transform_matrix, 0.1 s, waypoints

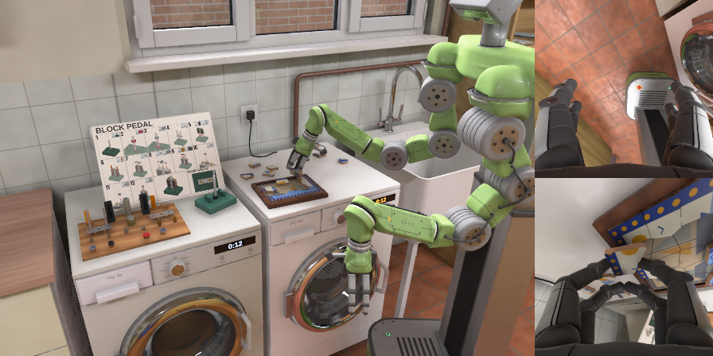R 555 -359 912, 41 -11 -91, 8 99 -9, 36, tips 18 -25 147, 18 27 146, -18 7 141, -18 -7 141. L 380 257 811, 0 0 -100, 0 -100 0, 126, tips 18 74 147, 18 -74 147, -18 -74 147, -18 74 147. Base. Camera 567 1179 1603, 5 -90 -43, -100 -5 -1
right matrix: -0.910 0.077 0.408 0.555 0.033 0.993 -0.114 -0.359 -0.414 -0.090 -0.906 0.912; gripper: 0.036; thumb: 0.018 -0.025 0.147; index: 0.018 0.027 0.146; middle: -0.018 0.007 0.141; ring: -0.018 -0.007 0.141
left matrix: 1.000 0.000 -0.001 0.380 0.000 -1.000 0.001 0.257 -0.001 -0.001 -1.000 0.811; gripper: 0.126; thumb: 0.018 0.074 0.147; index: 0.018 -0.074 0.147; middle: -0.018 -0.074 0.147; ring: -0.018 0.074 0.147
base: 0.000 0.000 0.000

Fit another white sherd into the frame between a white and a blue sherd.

right matrix: -0.875 -0.221 0.431 0.565 -0.243 0.970 0.005 -0.333 -0.419 -0.100 -0.902 0.906; gripper: 0.021; thumb: 0.018 -0.011 0.142; index: 0.018 0.006 0.140; middle: -0.018 0.006 0.141; ring: -0.018 -0.005 0.141
left matrix: 1.000 -0.001 -0.001 0.380 -0.001 -1.000 0.001 0.256 -0.001 -0.001 -1.000 0.811
base: 0.000 0.000 0.001
